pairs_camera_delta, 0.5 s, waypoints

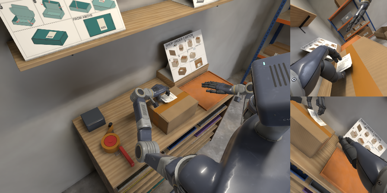R 445 3 1107, -23 53 82, -72 -66 22, 29, tips 56 104 74, 27 143 97, 4 153 102, -18 144 98, -40 124 84. L 125 2 1093, 39 40 83, -67 74 -4, 37, tips 16 -19 124, 24 -71 125, 6 -71 125, -10 -41 60, -22 -40 55. Base. Camera 932, 0 -71 -70

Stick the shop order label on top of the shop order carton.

R: position x=+0 y=+0 z=+0 rotation rx=+0.0 ry=+0.0 rz=-0.1 grip=-1 thumb thumb_x=+0 thumb_y=+0 thumb_z=+0 index index_x=+0 index_y=+0 index_z=+1 middle middle_x=+0 middle_y=+0 middle_z=+0 ring ring_x=+0 ring_y=+0 ring_z=+0 little little_x=+0 little_y=+1 little_z=-1 | L: position x=-13 y=+5 z=-10 rotation rx=+0.0 ry=+0.0 rz=+0.0 grip=+7 thumb thumb_x=+0 thumb_y=+5 thumb_z=+0 index index_x=+0 index_y=-2 index_z=+0 middle middle_x=+0 middle_y=-1 middle_z=+0 ring ring_x=+0 ring_y=+1 ring_z=+4 little little_x=+0 little_y=+0 little_z=+3 | base forward=+0 left=+0 turn_left=+0.0
